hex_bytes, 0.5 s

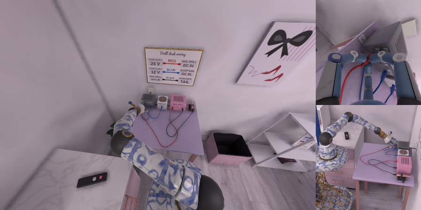R -139 707 667, 12 60 79, 89 -41 18, 10, tips 0 -14 132, 10 5 132, -11 6 132. Base. Head 4 46. Camera 743, 0 72 70, 100 0 0

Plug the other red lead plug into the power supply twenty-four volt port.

801801814800800800FFF800800800800800800800800800800800800800800
